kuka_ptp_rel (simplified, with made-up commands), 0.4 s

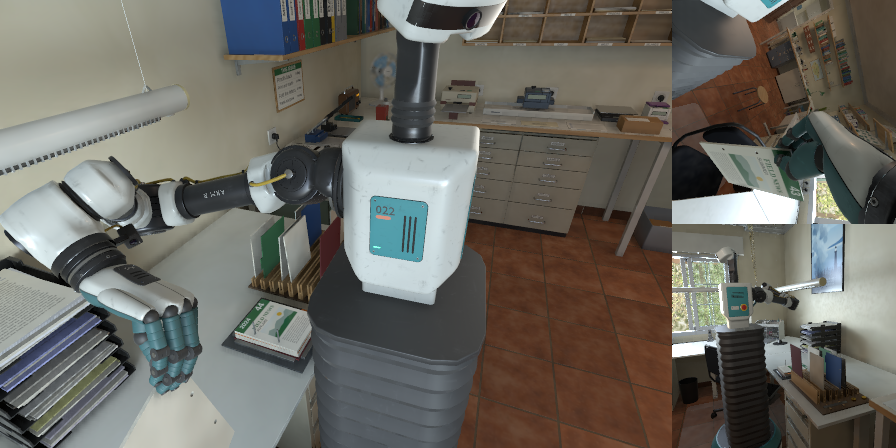R joints 26 72 132 122 -73 -63, 357 -192 503, 41 29 -87, -30 94 17, 0, tips 16 40 123, 22 53 126, 4 52 125, -12 50 121, -26 53 107. Torso joints 439. Base. Camera 556 89 864, -81 -30 -51, -33 94 -4

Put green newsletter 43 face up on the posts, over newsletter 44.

PTP_REL {A1 -10.27, A2 1.39, A3 -2.82, A4 -3.58, A5 -4.58, A6 11.75}
